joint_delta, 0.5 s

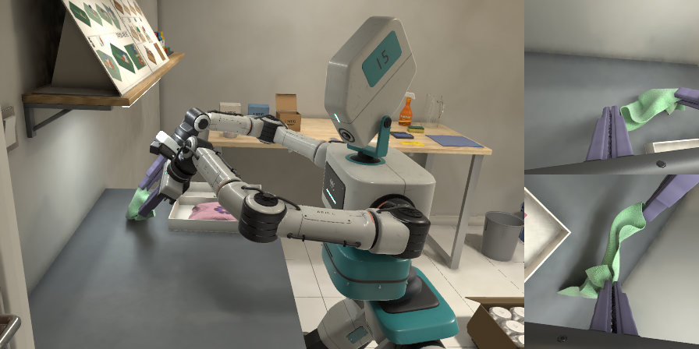R joints 101 48 -87 85 85 -63 -84, 666 -230 132, 60 24 -76, 62 46 64, 3. L joints 97 6 -81 71 68 -69 73, 644 -82 118, 57 -30 -76, -3 -94 34, 2. Torso joints 194. Base. Camera 451 1064 632, -10 -94 -33, -99 9 5

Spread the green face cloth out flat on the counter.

R539459516545488436704501 L516563549552527423654501 B500500500
